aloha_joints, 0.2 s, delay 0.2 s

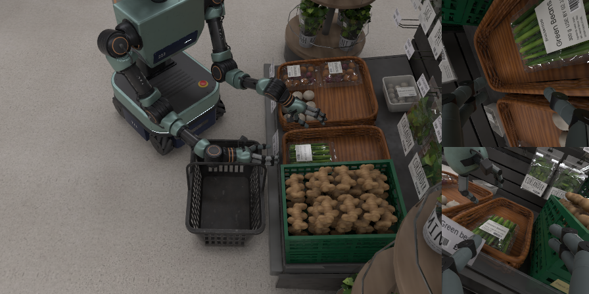R joints 22 -9 67 76 -51 -23, 668 30 299, 57 82 -8, 76 -49 44, 100, tips 0 -59 145, 12 58 146, -12 58 146. L joints 25 -11 89 -37 -69 18, 687 269 314, 67 41 -61, -63 -13 -77, 85, tips 0 52 146, 12 -50 147, -12 -50 147. Torso joints 82. Camera 1207 -743 1556, -44 41 -80, 67 74 0
[0.432, -0.185, 1.559, -0.647, -1.199, 0.320, 0.67, 0.000, 0.052, 0.146, 0.012, -0.050, 0.147, -0.012, -0.050, 0.147, 0.391, -0.164, 1.171, 1.324, -0.896, -0.399, 0.79, 0.000, -0.059, 0.145, 0.012, 0.058, 0.146, -0.012, 0.058, 0.146, 0.082]

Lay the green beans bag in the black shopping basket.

[0.436, -0.180, 1.526, -0.643, -1.189, 0.334, 0.68, 0.000, 0.052, 0.146, 0.012, -0.051, 0.147, -0.012, -0.051, 0.147, 0.391, -0.162, 1.167, 1.328, -0.895, -0.403, 0.80, 0.000, -0.059, 0.145, 0.012, 0.058, 0.146, -0.012, 0.058, 0.146, 0.082]
